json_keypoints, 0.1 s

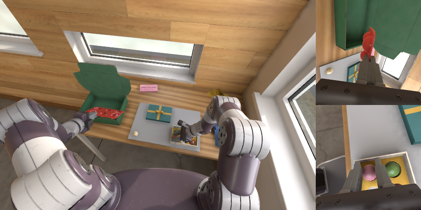R 409 -97 49, 10 60 -79, 99 -16 -1, 31. L 434 357 252, 81 -14 -57, 56 -10 82, 2. Base. Camera 17 2 898, 61 2 -80, 3 -100 0
{"right": {"points": [397.5, -168.7, 143.8, 383.9, -92.3, 48.8, 434.1, -100.7, 48.5]}, "left": {"points": [336.9, 373.9, 320.1, 440.3, 356.2, 260.8, 427.9, 358.4, 242.5]}, "base": [0.0, 0.0, 0.000]}

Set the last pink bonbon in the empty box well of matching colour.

{"right": {"points": [397.5, -168.3, 136.0, 376.4, -90.8, 41.0, 441.4, -101.7, 40.6]}, "left": {"points": [336.8, 374.3, 320.2, 439.7, 356.7, 260.2, 428.4, 358.6, 243.7]}, "base": [-0.1, 0.1, 0.000]}
